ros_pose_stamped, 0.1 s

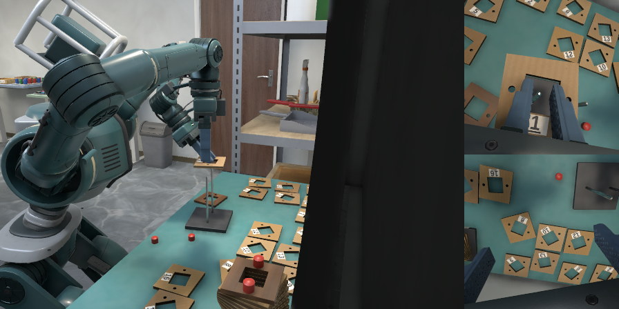R 380 -170 1060, 0 0 -100, 0 100 0, 110. L 388 14 973, 62 -15 -77, -23 -97 0, 20. Base. Camera 393 -896 1281, 6 95 -31, 100 -6 1
right_pose: {position: {x: 0.3803, y: -0.1696, z: 1.0598}, orientation: {x: 0.000, y: -1.000, z: 0.000, w: 0.000}}
right_gripper: {position: 0.1100}
left_pose: {position: {x: 0.3879, y: 0.0141, z: 0.9726}, orientation: {x: 0.933, y: -0.109, z: 0.340, w: 0.040}}
left_gripper: {position: 0.0197}
base: {forward: 0.0000, left: 0.0000, turn_left: 0.000}

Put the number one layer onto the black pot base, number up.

right_pose: {position: {x: 0.3845, y: -0.1679, z: 1.0563}, orientation: {x: -0.013, y: -1.000, z: -0.004, w: 0.002}}
right_gripper: {position: 0.0700}
left_pose: {position: {x: 0.3877, y: 0.0096, z: 0.9712}, orientation: {x: 0.934, y: -0.110, z: 0.338, w: 0.037}}
left_gripper: {position: 0.0267}
base: {forward: -0.0001, left: 0.0001, turn_left: 0.000}
